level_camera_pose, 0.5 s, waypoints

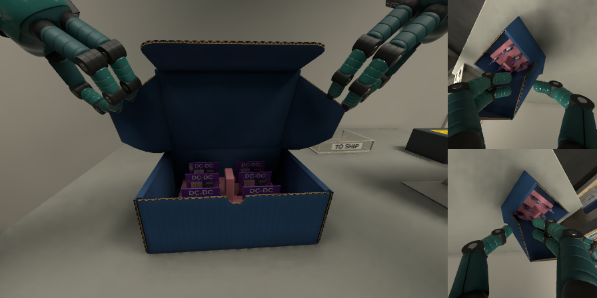R 168 22 242, -50 85 15, -67 -27 -69, 32, tips 0 -25 145, 12 25 146, -12 25 146. L -135 36 233, 50 84 21, -73 28 62, 32, tips 0 25 129, 12 -24 131, -12 -24 130. Base. Head 0 22. Camera 1069, 0 37 93, 100 0 0
R542505310450585515433473431032t500500500i500500500m500500500 L466509308550584521427528562032t500500500i500500500m500500500 B500500500 E500500

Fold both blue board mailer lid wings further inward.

R542510312450585515433473431018t500507500i500493500m500493500 L466514310550584522427527562017t500494500i500509500m500510500
